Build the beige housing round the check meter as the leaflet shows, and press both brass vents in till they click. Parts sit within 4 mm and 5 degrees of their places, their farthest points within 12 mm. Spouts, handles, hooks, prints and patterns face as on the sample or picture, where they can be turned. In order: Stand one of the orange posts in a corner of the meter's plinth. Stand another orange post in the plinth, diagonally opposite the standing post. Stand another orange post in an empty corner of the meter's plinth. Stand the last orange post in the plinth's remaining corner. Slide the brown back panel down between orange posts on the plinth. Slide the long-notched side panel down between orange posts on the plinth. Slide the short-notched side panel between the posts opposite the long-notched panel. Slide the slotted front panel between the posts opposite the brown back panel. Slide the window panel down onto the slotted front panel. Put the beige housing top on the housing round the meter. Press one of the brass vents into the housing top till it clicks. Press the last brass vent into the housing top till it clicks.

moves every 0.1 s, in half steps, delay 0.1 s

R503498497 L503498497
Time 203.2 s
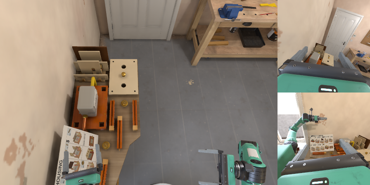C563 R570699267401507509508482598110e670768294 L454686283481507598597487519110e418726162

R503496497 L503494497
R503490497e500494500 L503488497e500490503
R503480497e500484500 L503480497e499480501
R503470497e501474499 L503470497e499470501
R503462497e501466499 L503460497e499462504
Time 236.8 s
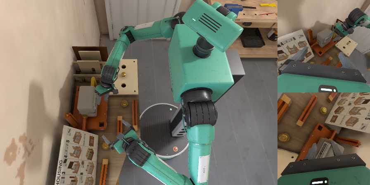C563 R458766366476586456436451441050e496738478 L479728314444553564575500566110e581748244

R566538533479520476500
R568540532479520473500
R568542532479520473500
R569544533480518474500
R570546535479518473500
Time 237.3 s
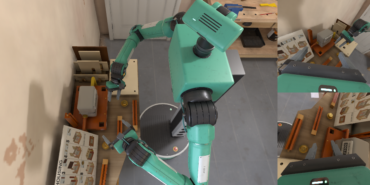C563 R475776374487581443416460463050e514748491 L479728314444553564575500566110e581748244

R570546535481518472500
R569548533482520470500
R569546533482518470500
R570546532483516472500
R568544532485516470500
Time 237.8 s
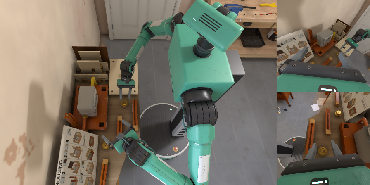C563 R493788383496572431403480485050e535751504 L479728314444553564575500566110e581748244

R559538529486514472500
R545530523489510480500
R532520516493508487500
R518510507497504491500
hold
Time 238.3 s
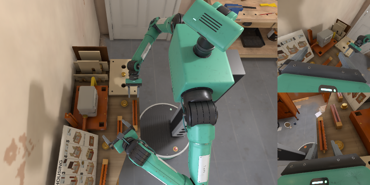C563 R506798389502564423400500497050e549749512 L479728314444553564575500566110e581748244

hold
R501500501
R503502500
R504512487
R505526470
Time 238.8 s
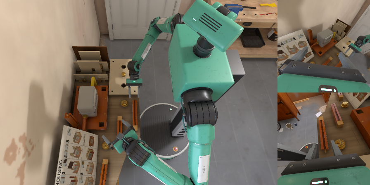C563 R507798389503564423400501498050e549749512 L479728314444553564575500566110e581748244

R505540456499500501500
R506548452
R508546459
R506542472
R503536483
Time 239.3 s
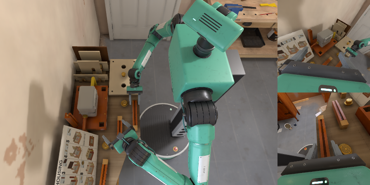C563 R508809379503563423400501497050e549758503 L479728314444553564575500566110e581748244

R502530490
R501516496
hold
hold
R503500503500500500460
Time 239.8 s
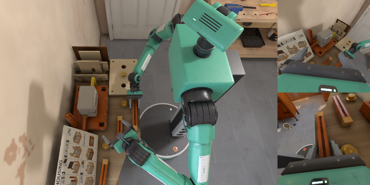C563 R508815376502563423400501498050e549761499 L479728314444553564575500566110e581748244

R503500503500500500460
R501500501500500500460
R501498501500500500469
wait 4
R500498500
hold
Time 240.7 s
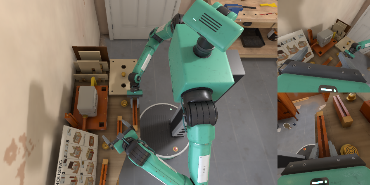C563 R508815376503564423400501498031e549761499 L479728314444553564575500566110e581748244

hold
hold
R501478501
R500456503
R496440507503504494500
R491434511507506487500
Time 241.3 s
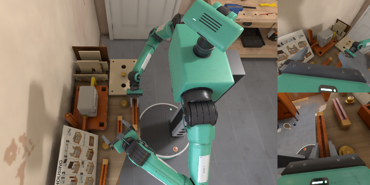C563 R507810376503564423400502498031e549760500 L479728314444553564575500566110e581748244

R487438518513510479500
R484448521516514473500
R481452524517518472500
R484452524520518472500
R484452524521518473500
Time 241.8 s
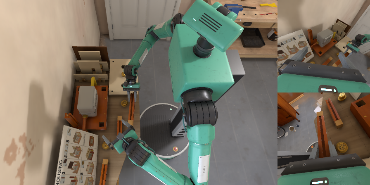C563 R503795381509573432403522512031e543757501 L479729314444553564575500566110e581748244

R481452524520518475500
R481452524520520475500
R483452522520520475500
R483452522521520476500
R480452525520520478500
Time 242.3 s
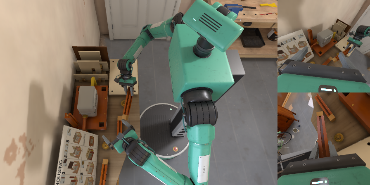C563 R498783388517582446415540534031e532754499 L479728314444553564575500566110e581748244

R477456525521520479500
R476460524521520479500
R473460524524520479500
R471464522524522479500
R467466521524522482500
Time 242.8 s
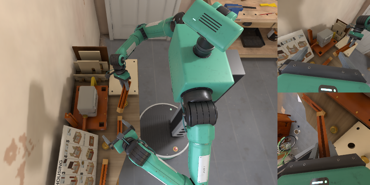C563 R491772394525588460432545558031e521750496 L479728314444553564575500566110e581748244

R463470522524522482500
R460470522526522483500e445460487
R457474522526522483500e436438498
R453476521526522486500e432426502
R452480522526522486500e438426499
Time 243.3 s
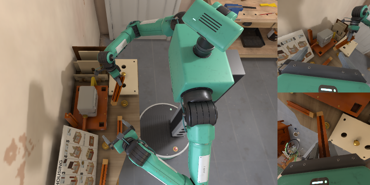C563 R480765399533591476453538580031e507740492 L479728314444553564575500566110e581748244

R449480522526522486500e441424494
R449480522527522488500e444422488
R449482519528522489500e446424482
R449482519528522489500e449422480
R447480521527520490500e452422474
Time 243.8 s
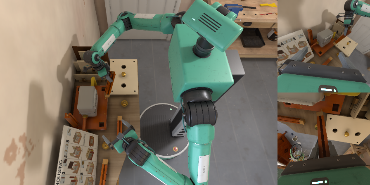C563 R467761405542591492475520595031e491720490 L479728314444553564575500566110e581748244

R447480521528520492500e455418471
R449480522530522493500e459422467
R452484519530520493500e464430460
R460498517524516493500e471446459
R472516511517512497500e479466464
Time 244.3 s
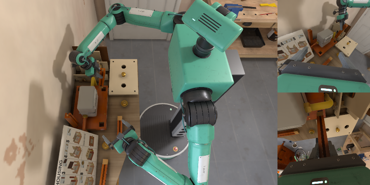C563 R453757409549587507494495600031e480700483 L479728314444553564575500566110e581748244

R484528507510506499500e489490474
R496528507504502501500
R501518504
R503504503500500500500
hold
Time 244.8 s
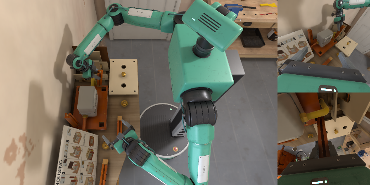C563 R449763411550586510498489599031e478697478 L479728314444553564575500566110e582748244

R503498500
hold
hold
R513506493501500499500
R523512483
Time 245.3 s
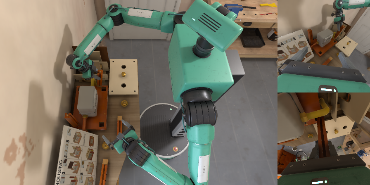C563 R449763410551586511498489599031e477697477 L479728314444553564575500566110e582747244

R526516478503500497500
R523514480
R516514487
R510512493500500497500
R507508499499500496500
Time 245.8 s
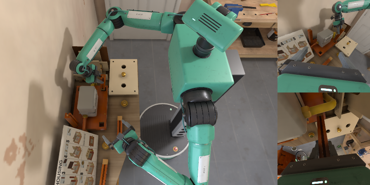C563 R454768405552584512498487599031e477700474 L479729314444553564575500566110e582747244

R504506501494500494500
R499502507492502494500
R496502510492500494500
R493504510490500493500
R491506511492500491500
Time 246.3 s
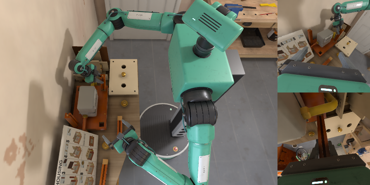C563 R454769407557582509498491600031e477702474 L479728314444553564575500566110e582747244

R490508513490500490500
R489510514490500490500
R490514515490500493500
R491516514492500494500
R496514510494500497500
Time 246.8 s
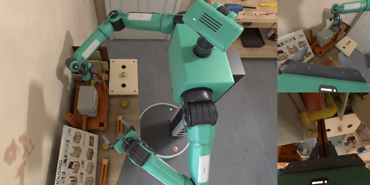C563 R450770410563577503497499600031e478704474 L479728314444553564575500566110e582747244

R500512506497500500500
hold
R504510501
R504512501
R504524501
R506536503499500504500
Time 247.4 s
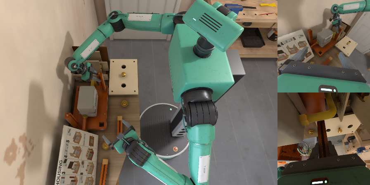C563 R449771410565576502497500600031e478705473 L479728314444553564575500566110e582748244

R506544503
R507548504499498504500
R507546501499498504500
R507542501
R510542502499500504500
